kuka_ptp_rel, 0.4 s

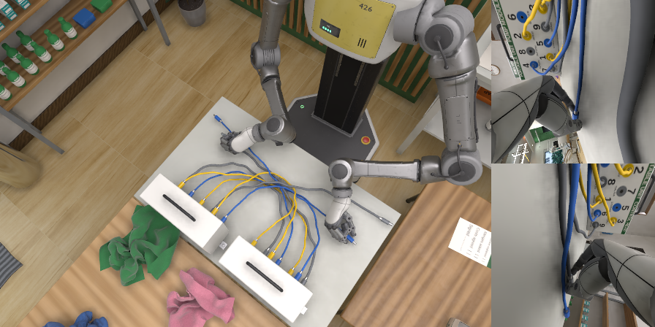R joints 6 9 -45 94 -52 -102 27, 473 -234 12, -12 -81 -57, 99 -15 0, 9, tips 16 33 134, 16 69 136, 7 47 80, -11 44 71. L joints 25 44 -72 104 -23 -91 45, 550 320 12, 20 80 -57, -97 24 0, 9, tips 16 -33 134, 16 -69 136, 7 -46 80, -11 -44 71. Torso joints 794. Base. Camera 852 227 1252, -25 -26 -93, -56 83 -8

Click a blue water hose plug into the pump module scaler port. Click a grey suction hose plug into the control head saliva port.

R: PTP_REL {A1 0.05, A2 -0.01, A3 0.04, A4 0.14, A5 0.01, A6 -0.09, A7 -0.18}
R: GRIP(0.0)
R: SET_thumb({thumb_x 1.3, thumb_y 5.7, thumb_z 0.0})
R: SET_index({index_x 1.0, index_y -6.2, index_z 0.1})
L: PTP_REL {A1 0.04, A2 0.05, A3 0.07, A4 0.13, A5 0.08, A6 -0.06, A7 -0.12}
L: GRIP(0.0)
L: SET_thumb({thumb_x 1.1, thumb_y -5.6, thumb_z 0.1})
L: SET_index({index_x 1.1, index_y 5.7, index_z 0.0})
